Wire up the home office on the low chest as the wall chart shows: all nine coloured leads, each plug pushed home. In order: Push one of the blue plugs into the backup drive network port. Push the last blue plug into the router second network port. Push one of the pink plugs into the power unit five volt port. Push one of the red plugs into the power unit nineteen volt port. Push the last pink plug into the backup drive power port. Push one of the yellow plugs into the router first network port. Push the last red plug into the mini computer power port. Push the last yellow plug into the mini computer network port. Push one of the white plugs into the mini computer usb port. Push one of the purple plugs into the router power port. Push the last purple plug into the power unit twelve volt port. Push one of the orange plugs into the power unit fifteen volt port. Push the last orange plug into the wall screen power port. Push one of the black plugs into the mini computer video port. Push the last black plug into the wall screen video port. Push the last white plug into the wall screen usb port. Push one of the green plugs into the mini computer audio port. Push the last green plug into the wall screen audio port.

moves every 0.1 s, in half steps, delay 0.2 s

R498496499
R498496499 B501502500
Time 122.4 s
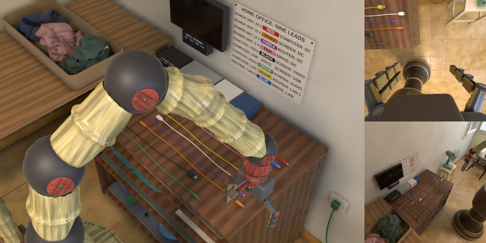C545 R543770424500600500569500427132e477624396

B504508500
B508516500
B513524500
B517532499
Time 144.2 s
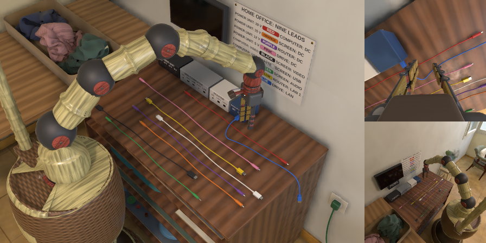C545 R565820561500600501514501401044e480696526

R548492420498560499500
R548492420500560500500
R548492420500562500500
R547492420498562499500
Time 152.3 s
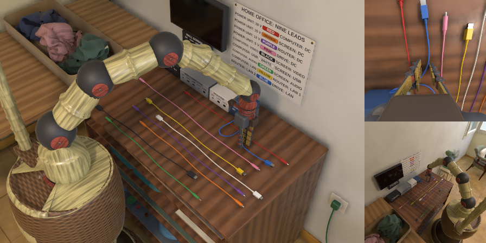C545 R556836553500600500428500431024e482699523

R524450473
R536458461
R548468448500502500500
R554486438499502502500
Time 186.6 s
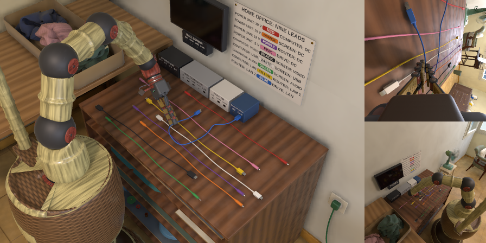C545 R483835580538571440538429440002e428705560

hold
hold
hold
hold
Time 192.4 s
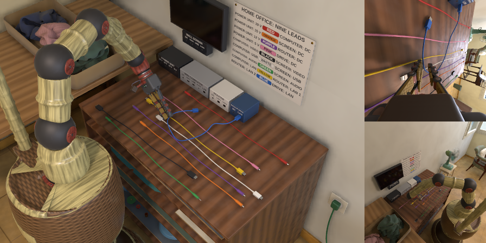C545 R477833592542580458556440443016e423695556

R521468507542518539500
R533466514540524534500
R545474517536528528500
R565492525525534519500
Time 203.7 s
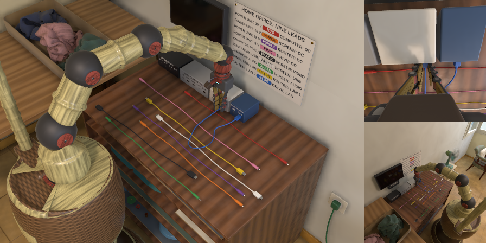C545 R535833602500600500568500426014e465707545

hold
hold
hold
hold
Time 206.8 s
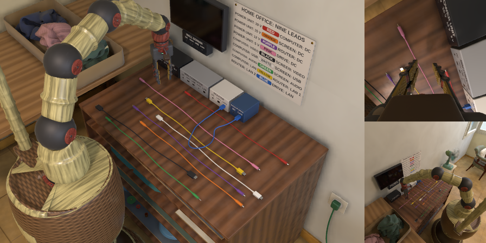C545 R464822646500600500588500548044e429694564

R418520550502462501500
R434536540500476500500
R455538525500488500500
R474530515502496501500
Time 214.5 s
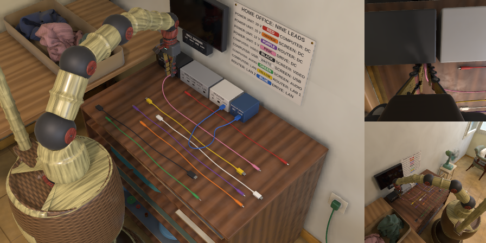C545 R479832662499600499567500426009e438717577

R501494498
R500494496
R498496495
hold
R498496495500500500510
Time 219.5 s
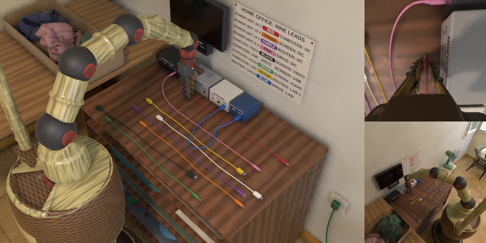C545 R501838632500600500574500567021e449708562

hold
hold
hold
R501500498500500500490
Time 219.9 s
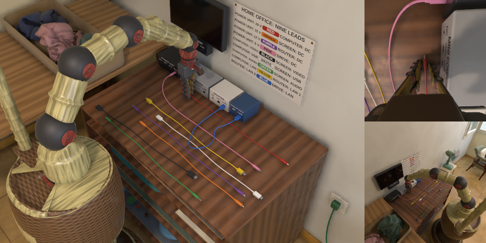C545 R501838632500600500574500568021e449709562

R499500497500500500490
R499500497500500500490
hold
hold
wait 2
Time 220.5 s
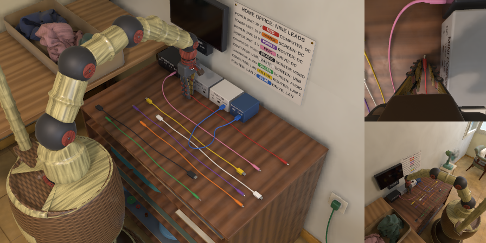C545 R501838632500600500574500568020e449709562

R500500496500500500493
hold
hold
hold
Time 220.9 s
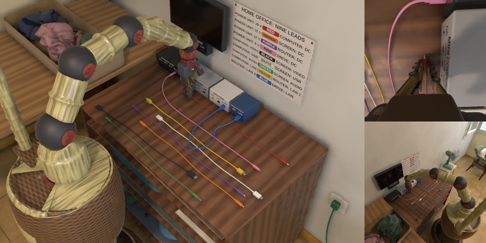C545 R501838632500600500574500568011e449709562

hold
hold
hold
hold
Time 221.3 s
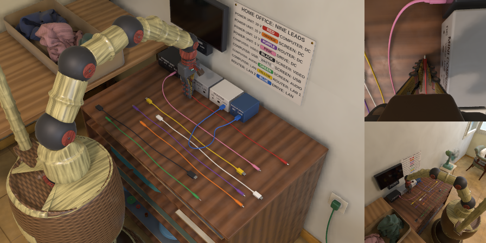C545 R501838632500600500574500568010e449709562

hold
R496480498
R493460501500504500495
R478438517500508500495
R459430526500512500495
R440422540500518500500
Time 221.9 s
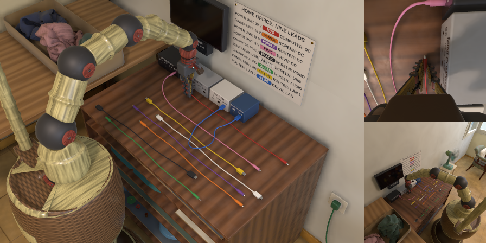C545 R499832633500600500575500566010e447705561

R434418544500522500500
R430416549499522502500
R430416549499522502500
R430416549499524502500
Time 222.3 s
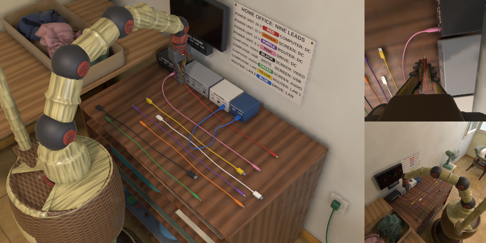C545 R488818641501600500583499556009e438696562

R431418547500524500500
R431416547500522500500
R430416549500522500500
R430416549499522502500
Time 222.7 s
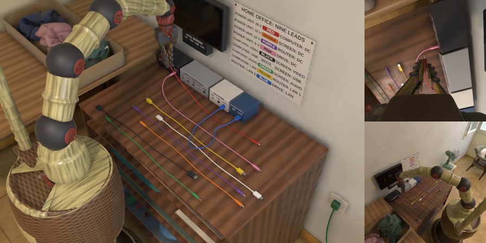C545 R472800653501600500592499540009e430690564

R432418550501522503500
R431418547502524501500
R431416547502524501500
R429416546500522500500
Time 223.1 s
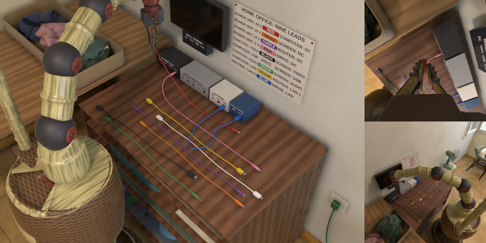C545 R457784663500600500597500525009e422687567

R430418549500522500500
R428424552500528500500e473532545
R429438551502536501500e476540548
R450490536502546501500
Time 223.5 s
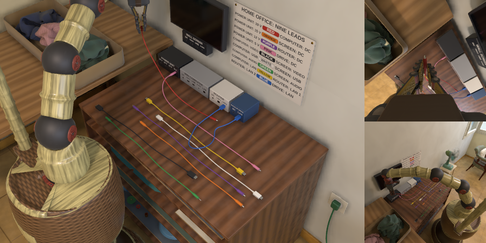C545 R445769672501600500599499511009e416687572

R478544517502554501500
R508588497501552503500
R526604485502544501500
R533610479500540500500
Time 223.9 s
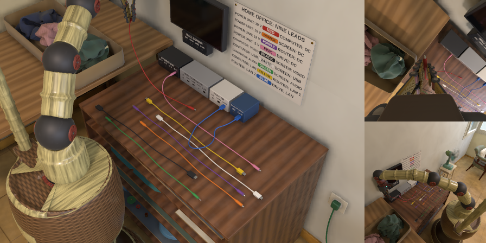C545 R436771679500600500597499477009e414693576

R531610478501538498500
R531610478501538498500
R532610476503538499500
R533608477502538501500
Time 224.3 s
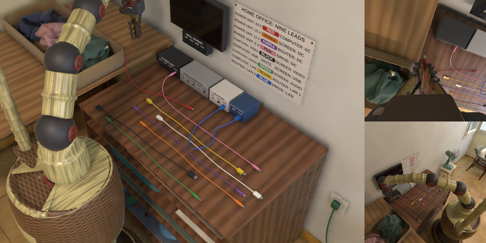C545 R443796676500600499585499448009e417699577

R534606482502534501500
R532602490501526498500
R530594502501518498500
R526576511
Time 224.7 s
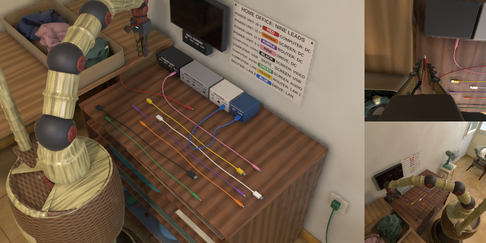C545 R450819673500600499571500429009e422708580

R524558514
R520530515503500499500
R517510511
R511496509
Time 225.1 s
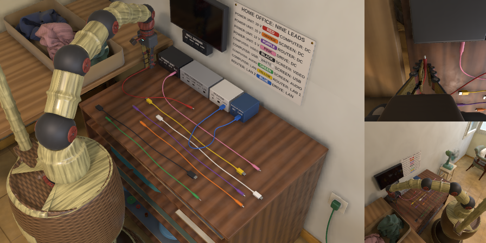C545 R454832676500600499568499426009e425719584

R507496503
R504498502
hold
hold
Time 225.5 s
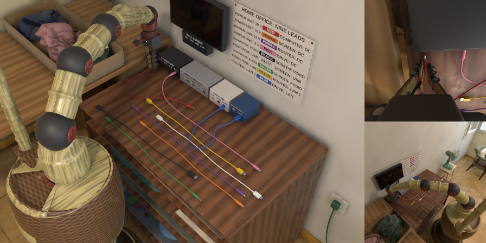C545 R457832678500600500568500426009e426721585

hold
hold
hold
hold
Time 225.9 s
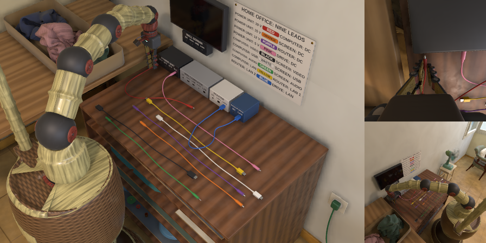C545 R457833678500600500568500426009e426721585

R503496499
R506494502
R508494506
R508494506502500501500
R507496505
R507496503
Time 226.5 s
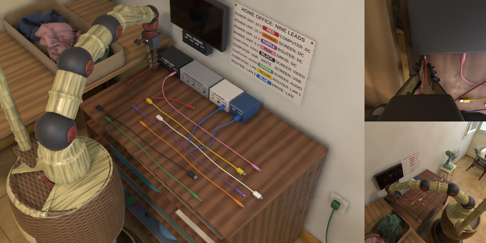C545 R458832679500600500568500426009e427723586

R507496503
R509494504
R508494506
R512494507
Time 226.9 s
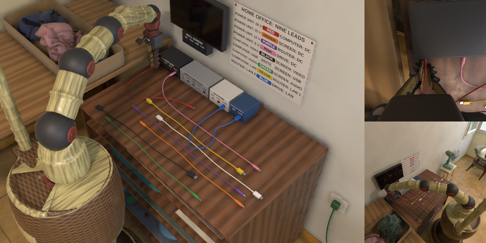C545 R459832680500600500568500426009e428725587

R511494509
R513492510
hold
hold
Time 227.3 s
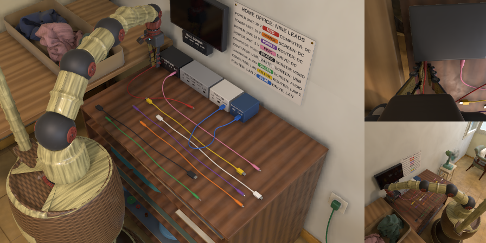C545 R460832681499600499568500426009e429728588

hold
R504494502
R503494499
R500496496
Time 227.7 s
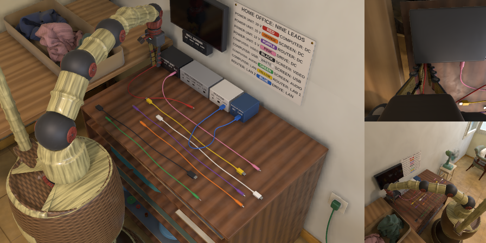C545 R461832682499600499568500426009e429728588

R498496495
hold
R498496495500500500510
R498496495500500500507
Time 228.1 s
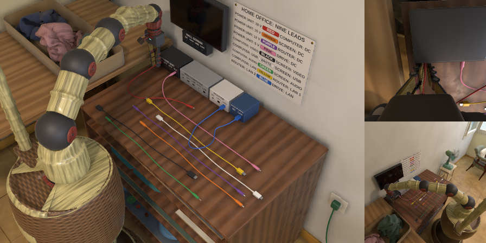C545 R461832682500600501568500426009e429726587

hold
hold
hold
hold
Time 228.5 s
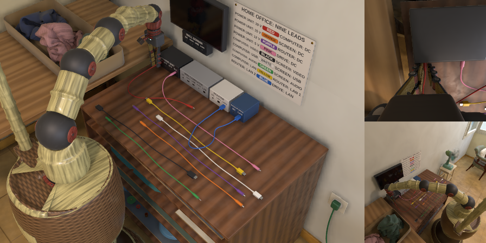C545 R461833681500600500568500426019e428726587

hold
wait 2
R500494496
hold
hold
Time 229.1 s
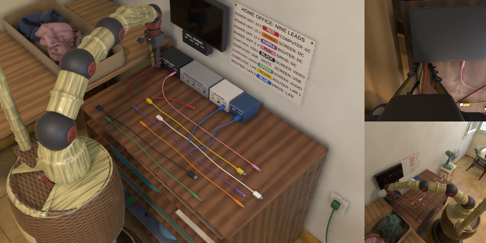C545 R461832681500600500568500426016e428726587

hold
R500478496
R501458492500502500528
R508440480500506500500
R516442461499510502500
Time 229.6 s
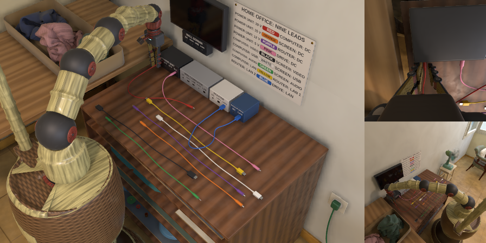C545 R461830681500600500568500426016e428723586

R533460442500514500500
R546480426500520500500
R555496410497524501500
R561496406499526502500
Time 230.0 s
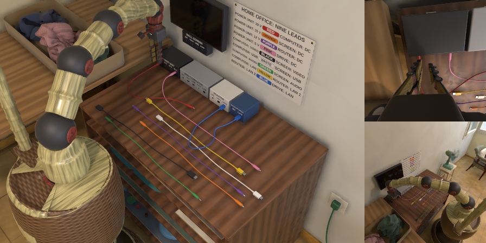C545 R467821671500600501560500420030e431711579

R562496402500528500500
R563496401498528499500
R563496401498528499500
R562496402498528499500
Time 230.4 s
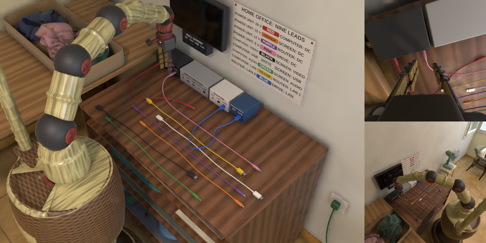C545 R478821654500600501545501411044e436702569

R562498402498528499500
R562496402498526499500
R563498401500526500500
R563496401500528500500
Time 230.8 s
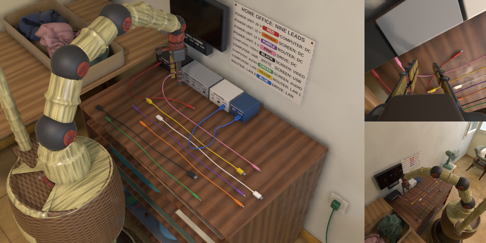C545 R491822635500600500527500404044e442695558

R563498401498528499500
R564496403498528499500
R562498402498528499500
R562498402498528499500
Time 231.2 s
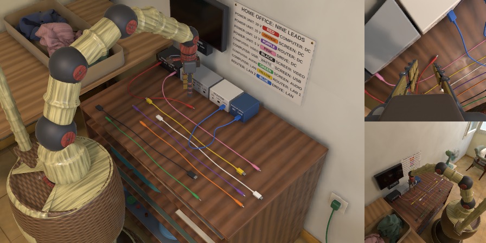C545 R506822612500600501505501400044e448691548

R562496402498526499500
R564496403500526500500
R562498402500528500500
R564498403498528499500
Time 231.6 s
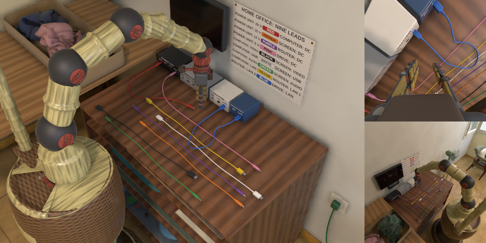C545 R517822595500600500489500401044e454689538

R562498402498528499500
R562498402498528499500
R562498402498528499500
R564496403498528499500
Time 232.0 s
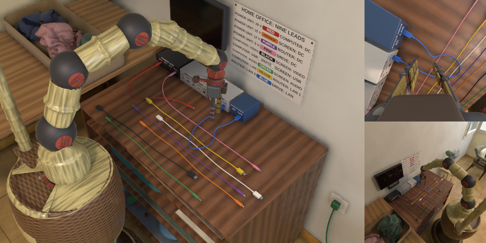C545 R532822573499600501467500406044e461689529

R564496403498528499500
R564498403499528497500
R562498404499526497500
R560498404498526499500
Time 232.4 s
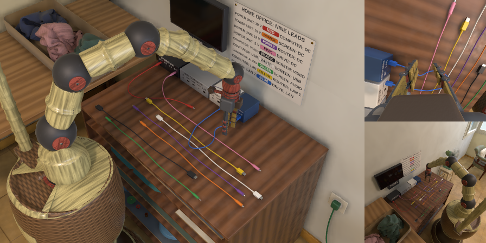C545 R545822553499600501448500414044e467690520

R561500406498528499500
R560506408498526499500
R552522418498520499500
R542536431498512499500
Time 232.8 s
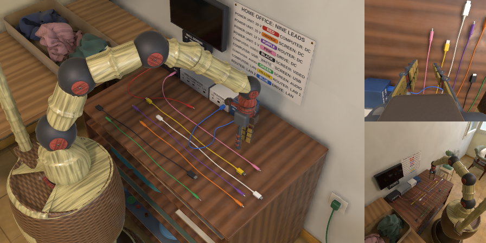C545 R557823536499600500435500424044e475694511

R527538455499506497500
R515530474
R505514489
hold
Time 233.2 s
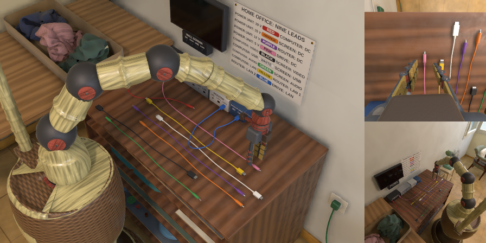C545 R565831523499600500429500430044e481701506

hold
R497496501500500500500
hold
hold
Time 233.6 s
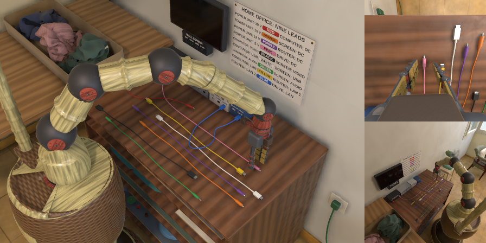C545 R565832523500600500429500430044e481701506

hold
R497496501
hold
R497498503
R496498505
hold
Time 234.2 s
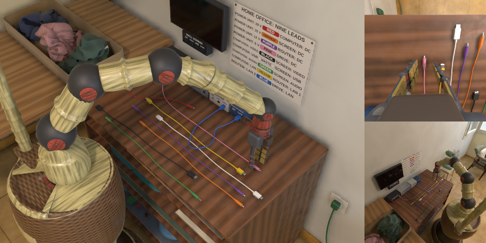C545 R565832523500600500429500430044e481702506

hold
hold
hold
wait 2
R496498500500504500477
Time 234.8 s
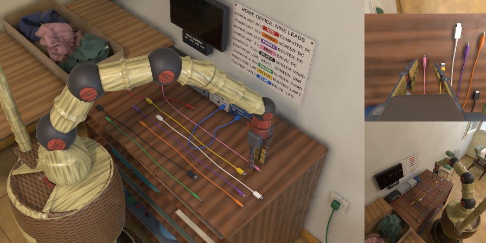C545 R565832523500600500429500430044e481702506

R497502503501508498500
R496504505501508498500
R496506505500508500500
R497510503500506500500
R497514501500504500500
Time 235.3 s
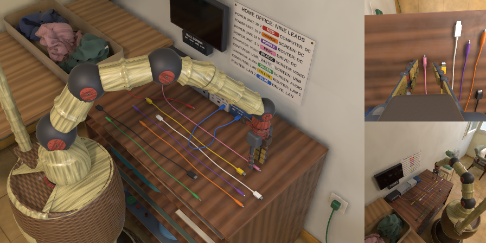C545 R565833524500600500425500434031e481702506

R498514499
R498512499501502498500
R497506501
R496500500
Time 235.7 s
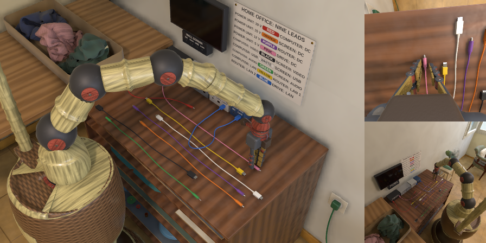C545 R565837524500600500424500435021e482704507

hold
R498496499500500500491
hold
hold
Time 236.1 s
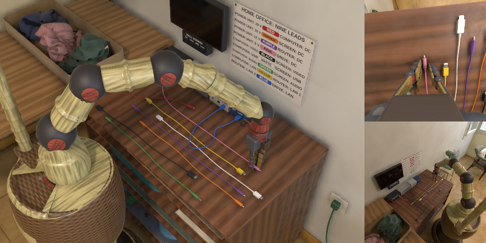C545 R565837524500600501424501435021e482704507

hold
hold
hold
hold
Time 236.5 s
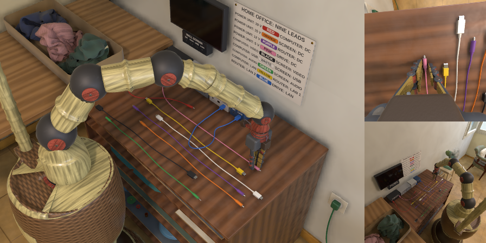C545 R565837524500600501424501435012e482705507

hold
R498498499
R498502499
R497506501
R497508501
R496512500
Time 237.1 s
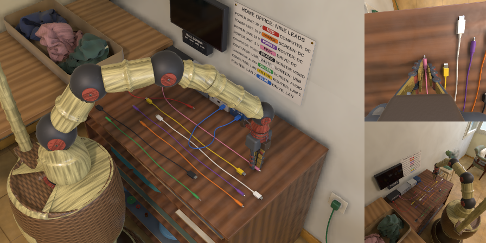C545 R565838524500600501424501435012e483705507

R496516500
R497498501
hold
hold
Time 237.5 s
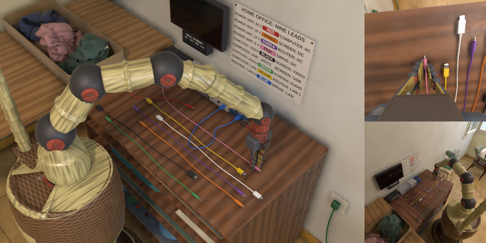C545 R565838524500600500424501435012e483705507

hold
hold
hold
hold
